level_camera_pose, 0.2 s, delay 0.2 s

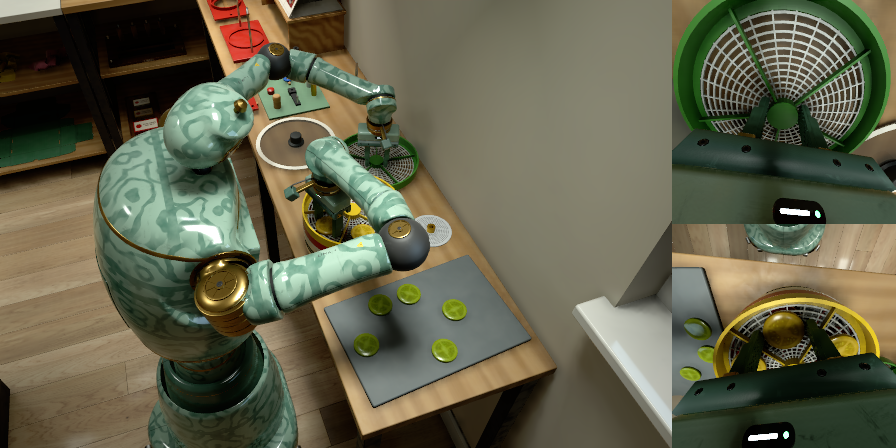R -20 986 881, -1 100 1, -60 -1 80, 60. L 114 1087 1205, 0 100 -1, -100 0 6, 40. Base. Camera 1107, 0 75 67, 100 0 0
R495746470499600501440499580060 L529772551500600499400500506040 B500500500

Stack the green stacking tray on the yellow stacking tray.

R495743470499600501440499580060 L529768551500600499400500506026
